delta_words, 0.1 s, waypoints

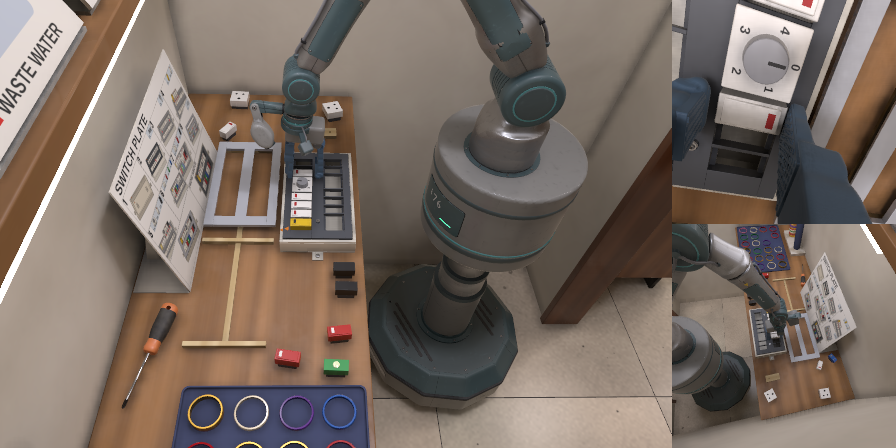R -71 820 856, -10 100 -1, -100 -10 -2, 52. Base. Camera 1731, 3 76 65, 100 -4 0

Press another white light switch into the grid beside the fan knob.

R left 1 up 8 away 1 tipaway 0 close 1 B500499500
